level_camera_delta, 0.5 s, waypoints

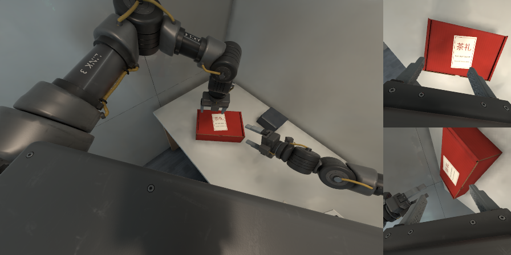R 266 529 274, -57 44 70, 28 90 -33, 90. L 102 499 393, 2 98 18, 99 0 -10, 90. Base. Camera 705, 0 86 51, 100 0 0

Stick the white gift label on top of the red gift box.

R519462498500500500500 L500500500 B500500500
